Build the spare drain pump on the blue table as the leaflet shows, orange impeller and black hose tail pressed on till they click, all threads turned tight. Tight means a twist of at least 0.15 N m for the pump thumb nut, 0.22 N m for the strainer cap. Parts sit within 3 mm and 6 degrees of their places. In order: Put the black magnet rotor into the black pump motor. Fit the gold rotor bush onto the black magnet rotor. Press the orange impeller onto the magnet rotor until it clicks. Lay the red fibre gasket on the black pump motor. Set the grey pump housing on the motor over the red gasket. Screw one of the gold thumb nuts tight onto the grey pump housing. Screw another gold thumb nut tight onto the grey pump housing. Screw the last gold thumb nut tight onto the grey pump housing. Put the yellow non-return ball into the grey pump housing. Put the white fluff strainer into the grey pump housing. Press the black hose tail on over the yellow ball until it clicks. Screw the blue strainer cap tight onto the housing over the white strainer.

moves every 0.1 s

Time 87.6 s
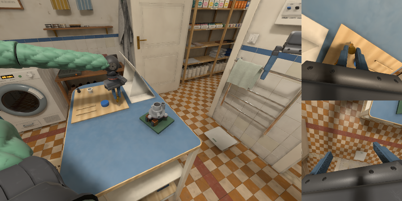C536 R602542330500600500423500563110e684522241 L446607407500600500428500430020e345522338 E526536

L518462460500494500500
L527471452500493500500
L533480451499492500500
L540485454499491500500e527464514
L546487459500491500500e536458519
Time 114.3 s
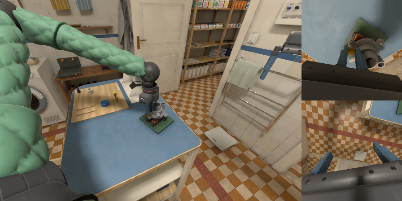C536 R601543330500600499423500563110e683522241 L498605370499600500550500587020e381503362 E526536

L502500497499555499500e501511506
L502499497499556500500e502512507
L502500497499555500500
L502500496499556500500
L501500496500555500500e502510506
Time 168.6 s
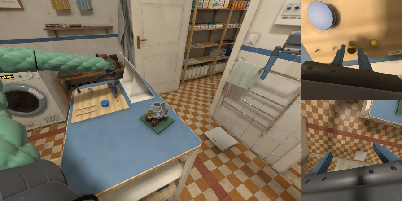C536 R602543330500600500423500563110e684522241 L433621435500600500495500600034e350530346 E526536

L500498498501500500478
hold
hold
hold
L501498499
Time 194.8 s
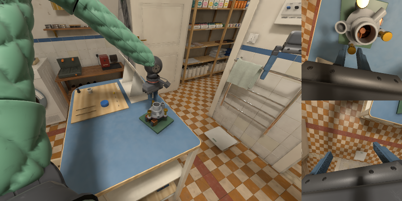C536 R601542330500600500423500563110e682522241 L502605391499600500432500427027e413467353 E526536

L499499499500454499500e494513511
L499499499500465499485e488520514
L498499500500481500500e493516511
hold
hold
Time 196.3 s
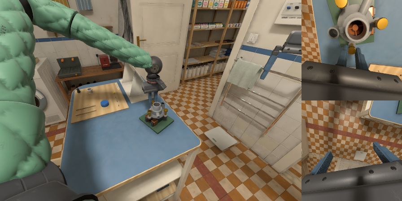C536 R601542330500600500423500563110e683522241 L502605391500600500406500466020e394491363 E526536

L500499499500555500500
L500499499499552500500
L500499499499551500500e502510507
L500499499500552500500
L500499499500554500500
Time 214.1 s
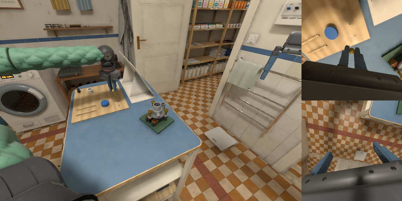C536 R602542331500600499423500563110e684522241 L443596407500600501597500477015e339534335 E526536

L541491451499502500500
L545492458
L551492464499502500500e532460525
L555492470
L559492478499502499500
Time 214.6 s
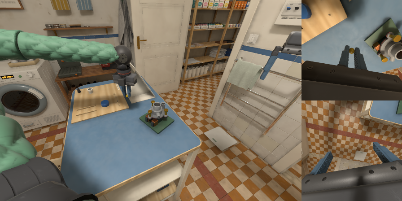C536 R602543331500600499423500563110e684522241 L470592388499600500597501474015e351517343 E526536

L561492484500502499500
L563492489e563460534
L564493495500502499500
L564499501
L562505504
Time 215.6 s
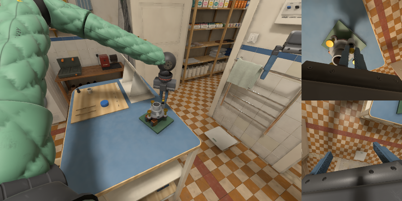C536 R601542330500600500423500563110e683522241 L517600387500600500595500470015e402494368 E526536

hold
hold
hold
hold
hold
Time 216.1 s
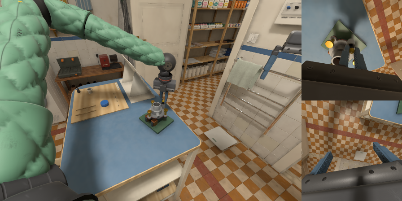C536 R601542330500600500423500563110e683522241 L517601388500600500595500470015e403494369 E526536

hold
L499500500
hold
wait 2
L499500499
L498502499
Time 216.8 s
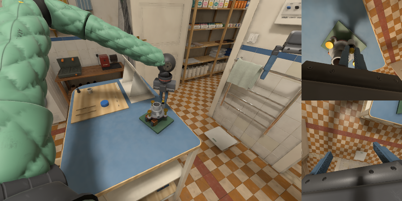C536 R601542330500600500423500563110e683522241 L517601388500600500595500470015e403494369 E526536

L498503499499500500500
L499503499
L499503500
L499503499
L499502499500500500509
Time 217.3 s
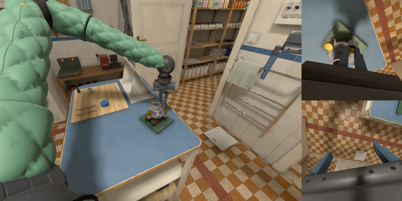C536 R601542330500600500423500563110e683522241 L517603388500600499595500470015e403496370 E526536

hold
hold
L500499499
hold
hold
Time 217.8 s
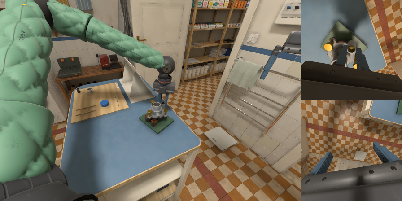C536 R601542330500600500423500563110e683522241 L517604388500600499595500469024e403496370 E526536

L499497499
L499491499
L498483499
L491476498e491498496
L480473496500499500500e480500492
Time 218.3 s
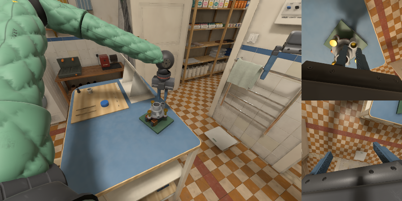C536 R601543330500600500423500563110e682522241 L514597388500600499595500470024e400494368 E526536

L462478495500498500500e463505486
L446488494500497500500e450512480
L437496496500496500500e443521477
L435500499500495501529e441529476
L436503502500494501500
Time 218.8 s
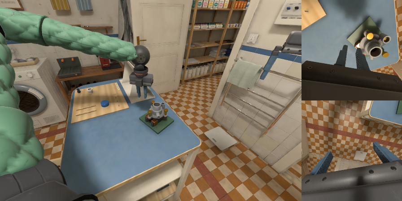C536 R601542330500600500423500563110e683522241 L484593386500600500597500477024e370503355 E526536

L435504504500493501500
L436503507500493501500
L437503511500492501500e453549470
L439503515500492501500e460553472
L440503518500492501500
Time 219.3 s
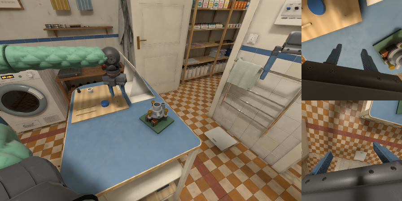C536 R602542331500600500423500563110e684522242 L450595392501600499600499491053e340531335 E526536

L441503521500492501500
L441503525500492501500
L442503530501492501500
L445503533501492502500
L447503536500492502500
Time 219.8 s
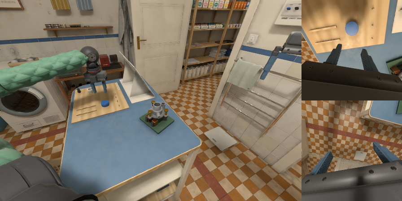C536 R602542331500600500423500563110e684522241 L419598408501600499600499506053e329559322 E526536

L449502539500492501500
L452502541501492501500
L453502544501492501500
L456501546501493501500
L458502548501493501500
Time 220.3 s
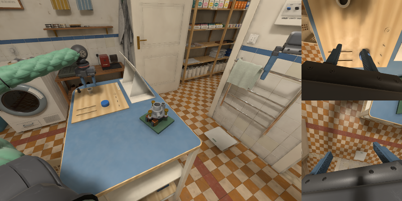C536 R602543331500600500423500563110e684522241 L394601432501600499598499520053e330558322 E526536

L461507549501493501500e515454523
L464512549502494501500e520454527
L471523543502496501500e523460530
L480527531501497501500e521472525
L488526517501498501500
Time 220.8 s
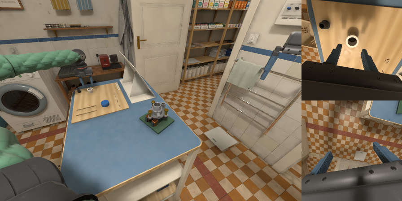C536 R602543330500600499423500563110e684522241 L378613453500600499596500528053e337541333 E526536

L496518506
L500507500
L500500499
hold
hold
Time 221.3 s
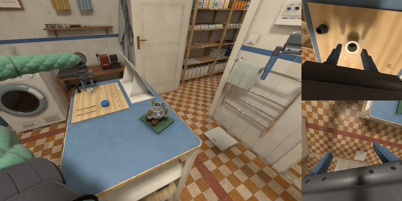C536 R602543330500600500423500563110e684522241 L378617454500600500596500528053e338540335 E526536

hold
hold
L501497498
L501496497
hold
hold
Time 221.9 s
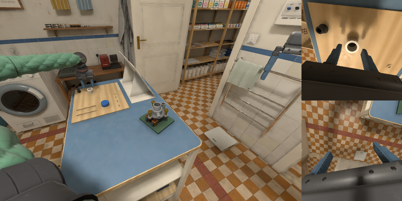C536 R602543330500600500423500563110e684522241 L378616453500600500596500528053e338540334 E526536

hold
L501503498
L501507498
L501508498
L501506499
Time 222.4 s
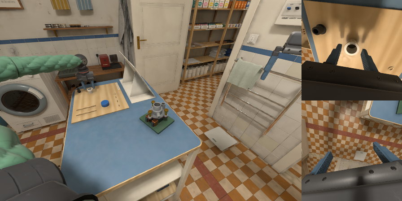C536 R602543330500600500423500563110e684522241 L378620453500600500596500528053e339540335 E526536

L500503498
L500501498
L500499498
hold
L500497498501499500485
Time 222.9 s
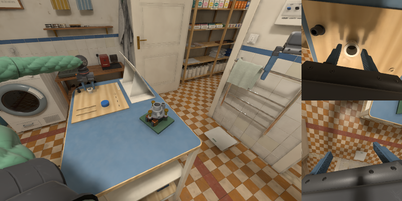C536 R602543330500600500423500563110e684522241 L378621454500600500596500528053e339540335 E526536

hold
L500498498500500500500
hold
hold
hold
L500490498500500500497
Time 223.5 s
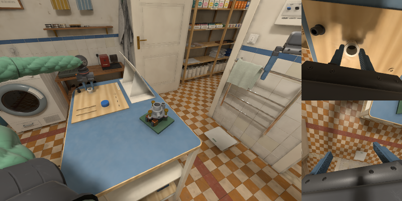C536 R602543330500600500423500563110e684522241 L378621454500600500596500529040e339541335 E526536

L501480497
L505466494
L510456490
L521454480
L534459469
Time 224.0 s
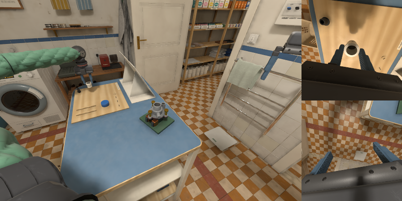C536 R602543330500600500423500563110e684522240 L382606451500600500596500529040e336541331 E526536

L543471463
L548482460
L549489460e501498501
L552491460e504494505
L552493462
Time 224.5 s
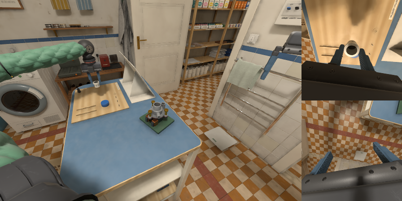C536 R602542330500600499423500563110e684522241 L409594430500600501596500529040e333545328 E526536

L553492462
L554492462
L554492464
L555492465e520463518
L555492466e525461521
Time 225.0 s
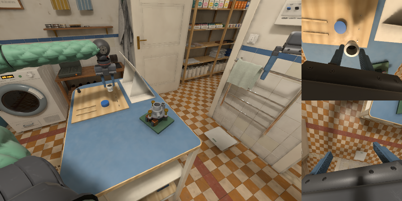C536 R602543330500600499423500563110e684522241 L436590413499600501596500529040e339532333 E526536

L556493468e529459523
L557492468e534458525
L558492469
L559492470
L560492471
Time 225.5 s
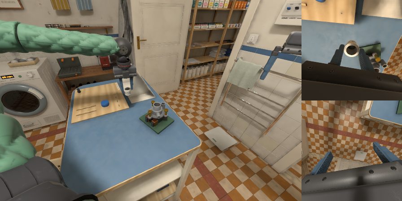C536 R602543330500600499423501563110e684522241 L469586395499600501596501529040e356509344 E526536

L559493472
L559494474e556466527
L560496475e559470527
L554502478e558478525
L546509482
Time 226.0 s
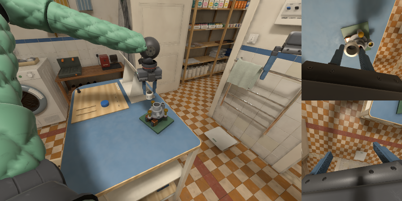C536 R601543330500600499423500563110e683522241 L500584382499600500596501529040e383491356 E526536

L529514488
L513515494
L502509498
hold
hold
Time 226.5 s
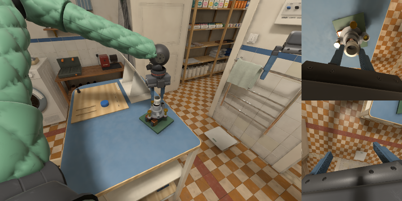C536 R601543330500600500423500563110e683522241 L508590379500600500596500529040e391489360 E526536

L500499499
hold
hold
L500499500
L500500500
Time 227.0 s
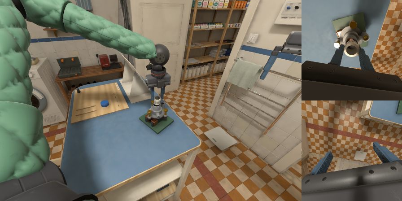C536 R601543330500600500423500563110e683522241 L508590379500600500596500529040e391489361 E526536

hold
L499499499
hold
hold
hold
L499500498
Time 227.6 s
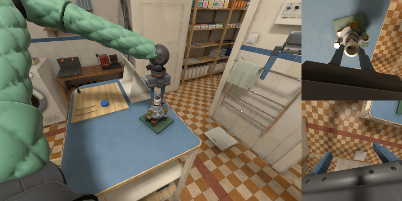C536 R601543330500600500423500563110e683522241 L508590379500600500596500529040e391489361 E526536

L498502498
L498504498
L499504499
L500504499
L500504499
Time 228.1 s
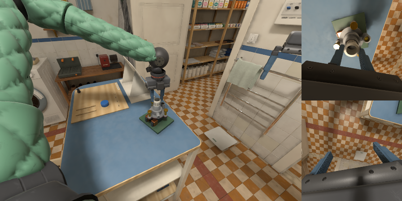C536 R601543330500600500423500563110e683522241 L508593379500600500596500529040e392490361 E526536

L500504499
L499505499
L499505499
L499504499
L500504499
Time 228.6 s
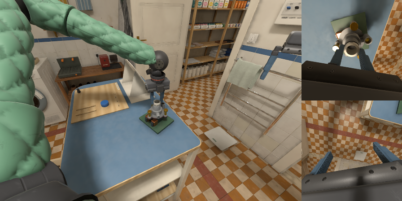C536 R601543330500600500423500563110e683522241 L507596379500600500596500529040e392491362 E526536

L500504499
L500504499
L500503499500500500509
hold
hold
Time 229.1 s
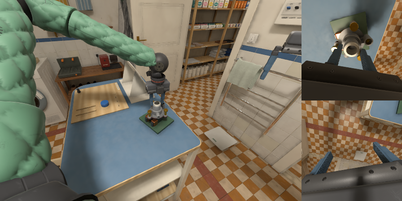C536 R601543330500600500423500563110e683522241 L508598379500600500596500529048e393492363 E526536

hold
hold
hold
L498490499
L495483500
L481479504
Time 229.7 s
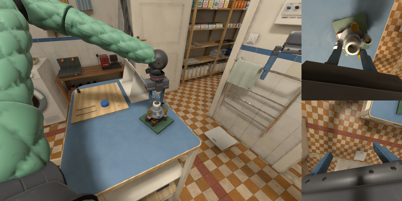C536 R601543330500600500423500563110e683522241 L507595379500600500596500529049e391491361 E526536

L465481509
L450488515500499500500
L442497518500499500500e448530482
L438501521e446537480
L437503522500499500480e451539478
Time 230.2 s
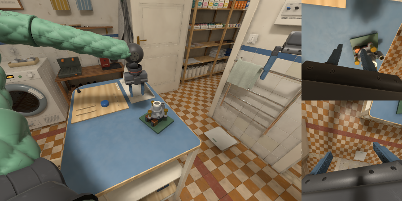C536 R601543330500600500423500563110e683522241 L478591389501600500595499530049e364504350 E526536

L439504522e455539477
L440503522501499501500e460541477
L440503524501498501500e466542478
L441503525e470543479
L441503526500499501500e475543481
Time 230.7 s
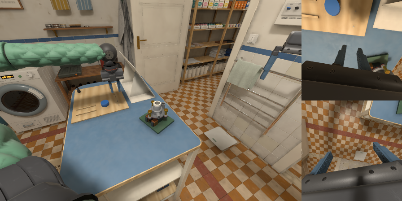C536 R602542331500600500423500563110e684522241 L445593402501600500595499532029e340529334 E526536

L441503526
L441503527500499502500
L441502528501498502500
L442502529501498501500
L443503529
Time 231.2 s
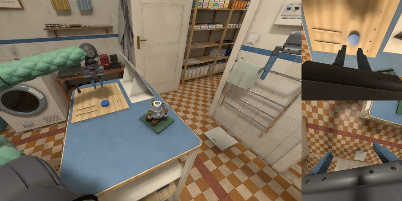C536 R602542331500600500423500563110e684522241 L413596418501600500594499534029e330554324 E526536

L442503531500499501500
L444502531501498501500
L444502532
L445502533
L444502534500499501500
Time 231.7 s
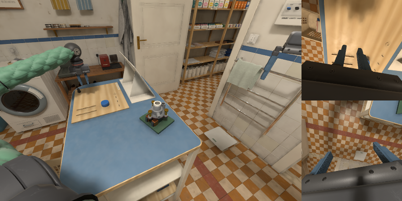C536 R602542331500600500423500563110e684522241 L386599433501600500593499536029e329562321 E526536

L445502534501498501500
L446506535
L450513533e511461517
L460523527501499502500e513467518
L472531519
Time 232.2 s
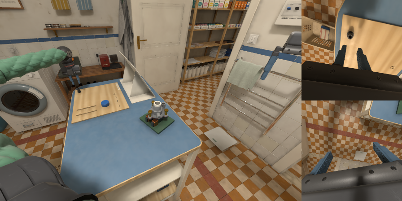C536 R602543330500600500423500563110e684522241 L357609452501600499592500538029e332549327 E526536

L485527510
L495518503
L499507500
hold
hold
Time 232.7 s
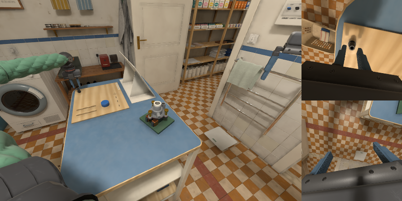C536 R602543330500600500423500563110e684522241 L355616454500600500592500538029e334547329 E526536

hold
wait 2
L500497497
L501497496
hold
hold
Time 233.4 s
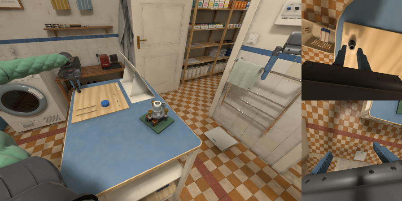C536 R602543330500600500423500563110e684522241 L355616454500600500592500538029e334547329 E526536

L500497498
hold
L500502498
L500510498
L501515498
L501514498
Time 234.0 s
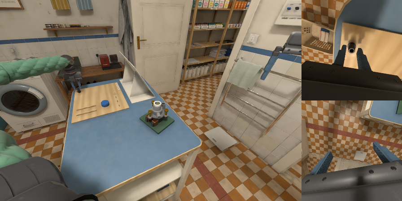C536 R602543330500600500423500563110e684522241 L355621454500600500592500538029e334547330 E526536

L500510498
L500504498
L500500497
hold
hold
